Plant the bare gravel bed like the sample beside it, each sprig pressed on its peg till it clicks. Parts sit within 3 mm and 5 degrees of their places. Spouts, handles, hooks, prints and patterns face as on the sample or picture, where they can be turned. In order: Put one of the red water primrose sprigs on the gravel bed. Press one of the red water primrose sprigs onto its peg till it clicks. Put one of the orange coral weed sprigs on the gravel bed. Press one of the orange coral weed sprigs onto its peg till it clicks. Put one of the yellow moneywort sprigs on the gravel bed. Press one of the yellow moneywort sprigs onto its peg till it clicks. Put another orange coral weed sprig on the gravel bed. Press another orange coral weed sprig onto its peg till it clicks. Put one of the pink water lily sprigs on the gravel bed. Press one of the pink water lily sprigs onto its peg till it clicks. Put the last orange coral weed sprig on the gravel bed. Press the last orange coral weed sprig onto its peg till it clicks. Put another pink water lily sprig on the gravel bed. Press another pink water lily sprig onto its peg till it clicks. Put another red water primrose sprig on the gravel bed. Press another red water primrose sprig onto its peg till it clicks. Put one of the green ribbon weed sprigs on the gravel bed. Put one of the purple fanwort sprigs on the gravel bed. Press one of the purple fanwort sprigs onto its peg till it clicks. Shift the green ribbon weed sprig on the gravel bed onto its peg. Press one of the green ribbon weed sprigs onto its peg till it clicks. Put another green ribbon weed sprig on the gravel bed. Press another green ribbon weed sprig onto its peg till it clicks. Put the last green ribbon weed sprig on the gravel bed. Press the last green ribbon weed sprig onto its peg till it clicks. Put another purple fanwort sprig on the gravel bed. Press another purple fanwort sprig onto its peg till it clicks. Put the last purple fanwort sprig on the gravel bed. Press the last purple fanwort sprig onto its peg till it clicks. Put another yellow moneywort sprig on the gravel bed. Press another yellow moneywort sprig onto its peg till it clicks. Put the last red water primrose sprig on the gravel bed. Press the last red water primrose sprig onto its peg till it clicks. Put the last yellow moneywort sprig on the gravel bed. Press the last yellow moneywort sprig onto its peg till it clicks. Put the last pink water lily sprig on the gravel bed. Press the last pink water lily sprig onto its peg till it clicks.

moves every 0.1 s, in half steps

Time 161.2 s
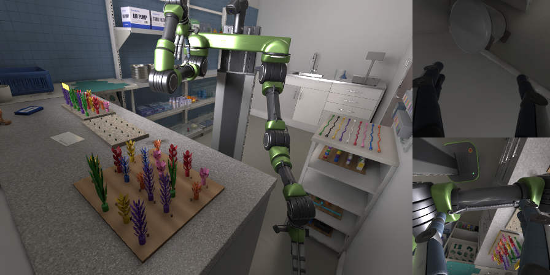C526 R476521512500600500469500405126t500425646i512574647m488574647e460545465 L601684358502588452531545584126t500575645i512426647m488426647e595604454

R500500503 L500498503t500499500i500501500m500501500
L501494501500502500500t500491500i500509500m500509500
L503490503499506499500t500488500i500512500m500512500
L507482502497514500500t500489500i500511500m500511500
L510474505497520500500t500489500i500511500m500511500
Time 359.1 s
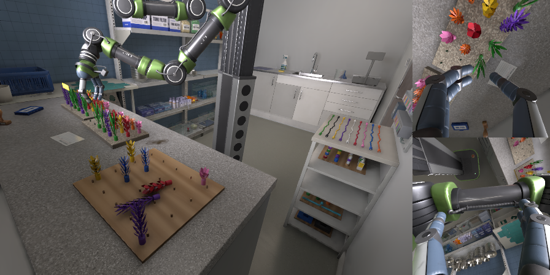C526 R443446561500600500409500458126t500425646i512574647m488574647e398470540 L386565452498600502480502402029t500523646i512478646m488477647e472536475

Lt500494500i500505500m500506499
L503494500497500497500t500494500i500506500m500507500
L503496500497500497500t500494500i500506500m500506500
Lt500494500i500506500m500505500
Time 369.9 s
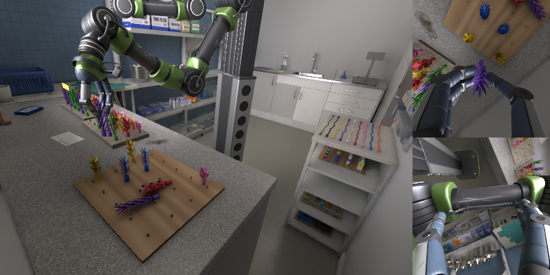C526 R443446561500600500409500458126t500425646i512574647m488574647e398470540 L428553386500600501487501401016t500517644i512484646m488484646e489541448

L419472623503502500500
L418470621503504500500i500504498
L418470621
L418470621
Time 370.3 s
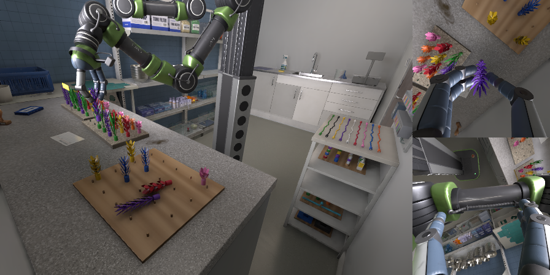C526 R443446561500600500409500458126t500425646i512574647m488574647e398470540 L414548405499600502485502401016t500517644i512484646m488484646e482539455

L419472623502502499500i500504499
L417472622
L418472621501502502500
L418472621501502502500
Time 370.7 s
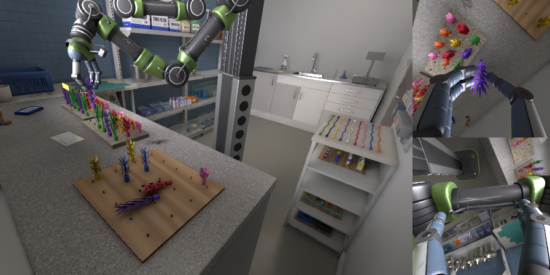C526 R443446561500600500409500458126t500425646i512574647m488574647e398470540 L401544424500600502485502401016t500517644i512484646m488484646e473535462

L419472623501504502500
L419476623m500504499
L419486623
L420506620
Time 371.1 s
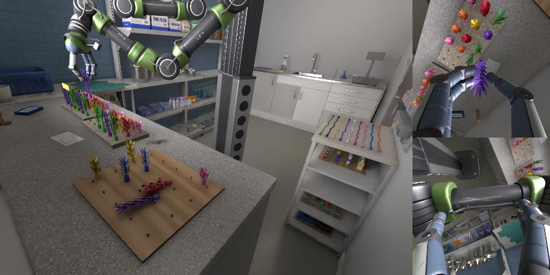C526 R443446561500600500409500458126t500425646i512574647m488574647e398470540 L388541443500600502483502401016t500517644i512484646m488485646e465529470

L426528612
L440562591501502502500
L458590565
L479606538
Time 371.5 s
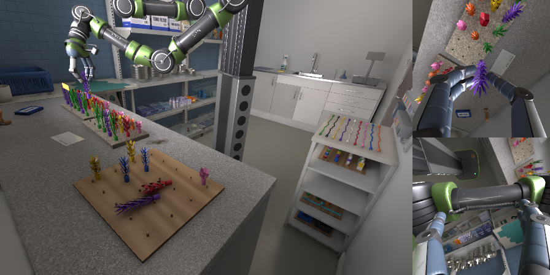C526 R443446562500600500409500458126t500425646i512574647m488574647e398470540 L377548459500600502482502402016t500517644i512484646m488485646e460525477

L492606519
L501592504
L503574500
L503554500
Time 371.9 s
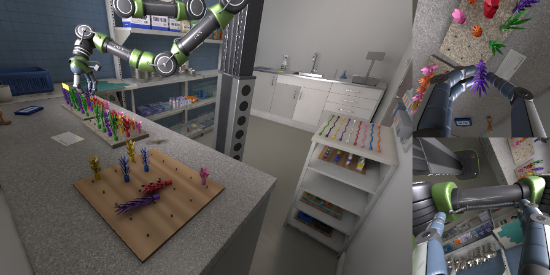C526 R443446561500600500409500458126t500425646i512574647m488574647e398470540 L375564461499600503482503402016t500517644i512484646m488485646e463528478

L503538500
L503522500
L503512500500500500500
L504506499
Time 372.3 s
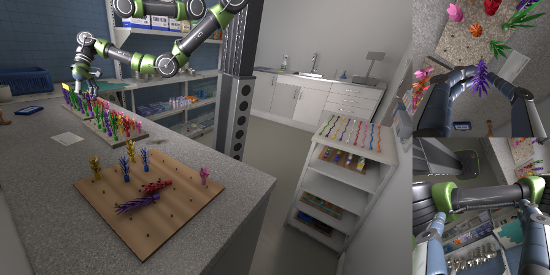C526 R443446561500600500409500458126t500425646i512574647m488574647e398470540 L375569461499600503482503402018t500518645i512483646m488484646e464529478

hold
hold
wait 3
L503498497
L505500496
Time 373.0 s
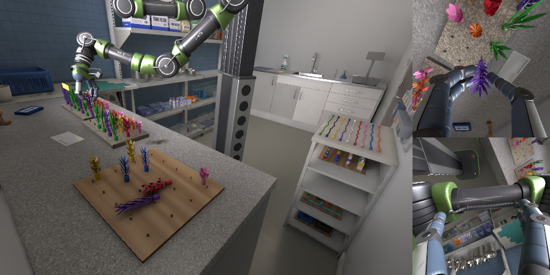C526 R443446561500600500409500458126t500425646i512574647m488574647e398470540 L375569461500600503482503402018t500518645i512483646m488484646e464529478

hold
hold
hold
L503522500
L503542503
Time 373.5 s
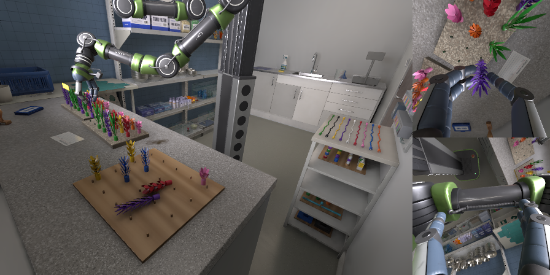C526 R443446561500600500409500458126t500425646i512574647m488574647e398470540 L376570460499600503482503402018t500518645i512483646m488484646e465530478

L503550503
L504544502
L503530500
L503522500
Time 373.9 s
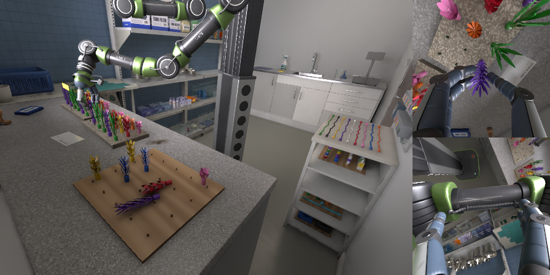C526 R443446561500600500409500458126t500425646i512574647m488574647e398470540 L376578461500600503482503402018t500518645i512483646m488484646e466530478

hold
hold
hold
hold
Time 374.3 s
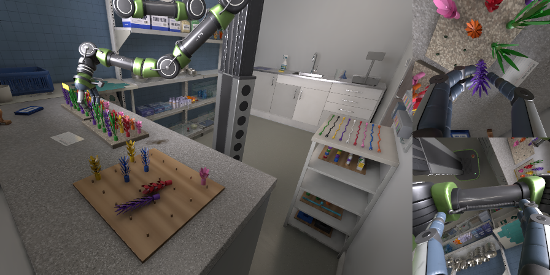C526 R443446561500600500409500458126t500425646i512574647m488574647e398470540 L376579461500600503482503402018t500518645i512483646m488484646e466531478

L503500497t500496500i500504499m500503499
Lt500499500i500501500m500501500
Lt500501500i500499500m500499500
L504496499t500502499i500498500m500498500
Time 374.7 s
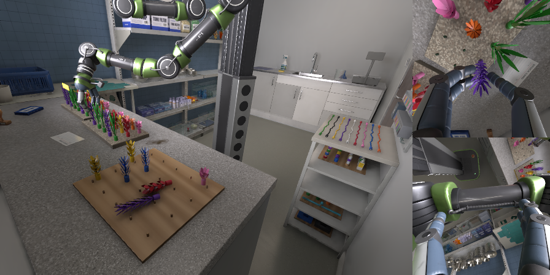C526 R443446561500600500409500458126t500425646i512574647m488574647e398470540 L376579461500600503482503402021t500520645i512482646m488483647e466531478

L504476499t500503500i500496500m500496500
L504454499t500503500i500496500m500496500
L503432500t500502500m500496500
L503426500t500502500i500498500m500496500
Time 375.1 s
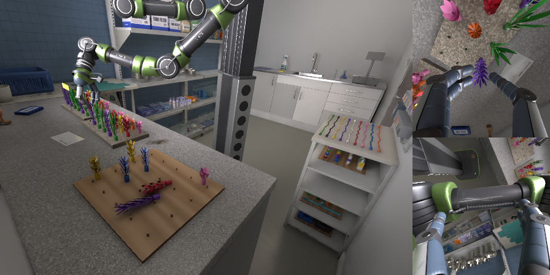C526 R443446561500600500409500458126t500425646i512574647m488574647e398470540 L376573461499600503482503402027t500523645i512478646m488479647e465530478

L503440500497500500500
L503460500t500497500i500504500m500505500
Lt500496500i500505500m500505500
Lt500496500m500505500
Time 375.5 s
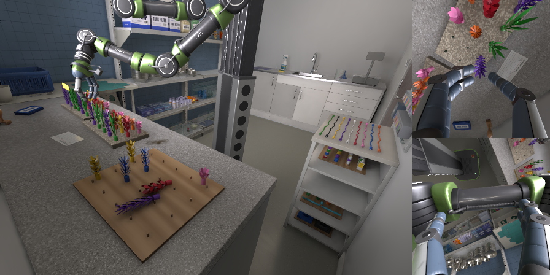C526 R443446561500600500409500458126t500425646i512574647m488574647e398470540 L376567461500600502482502402023t500521645i512481647m488481647e464529479

L502494499497500500500t500496500i500505500m500505500
L503494500t500496500i500505500m500505500
L503494500497500500500t500496500i500505500m500505500
L503496500t500496500i500505500m500505500
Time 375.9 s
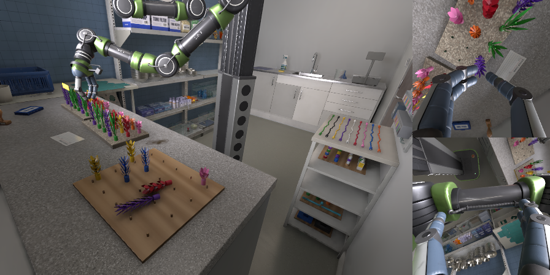C526 R443446561500600500409500458126t500425646i512574647m488574647e398470540 L376566461500600500482500402013t500516645i512486647m488486647e464529479

L503500500t500496500i500505500m500505500
L503504500t500496500i500505500m500505500
L503506500t500496500i500505500m500506500
L504508499t500496500i500505500m500506500
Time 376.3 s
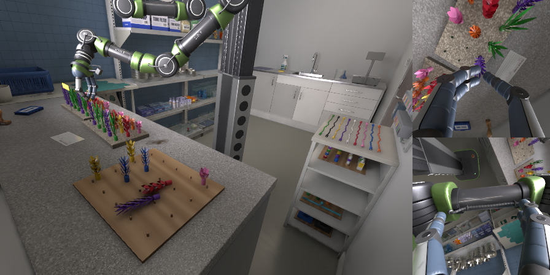C526 R443446561500600500409500458126t500425646i512574647m488574647e398470540 L376567461500600500482500402002t500511645i512492647m488492647e464529479

L504508499t500496501i500505500
L503510500t500496501
L503514500t500495500
L504520502t500497498i500503499m500503499
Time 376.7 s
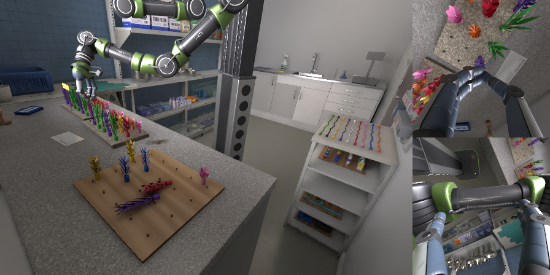C526 R443446561500600500409500458126t500425646i512574647m488574647e398470540 L376568460500600500482500402000t500507646i512495647m488495647e464529479

L504524502t500495497i500505498m500505498
L504530505t500492496i500508497m500508497
L504530505t500490496i500508497m500508497
Lm500507497
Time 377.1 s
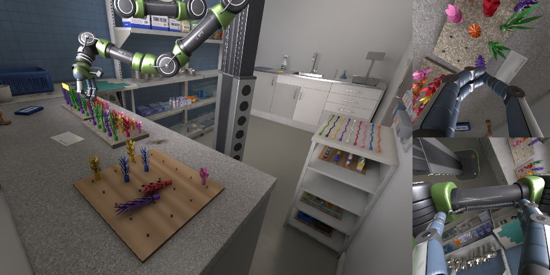C526 R444446562500600500409500458126t500425646i512574647m488574647e398470540 L376569461499600500482499402000t500505644i512499645m488499645e464529479

hold
hold
L506510501t500494497i500503498m500503498
L506492501t500505500i500492500m500492500
